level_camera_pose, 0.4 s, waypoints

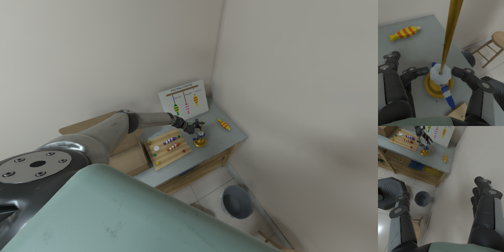R 568 338 75, -34 65 68, 66 -35 66, 126, tips 0 -75 145, 23 74 147, 0 74 147, -23 74 147. L 95 767 535, 81 59 -1, -2 1 -100, 42, tips 0 30 134, 23 -84 142, 0 -30 131, -23 -76 148. Base. Head 23 52. Camera 886, 0 78 62, 100 0 0
R642584269466565568566465566126t500500500i500500500m500500500r500500500 L524692384581559499498501400042t500500500i500500500m500500500r500500500 B500500500 E500500

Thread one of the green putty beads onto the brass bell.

L523691384581559499498501400037i500500501m500506504r500517506
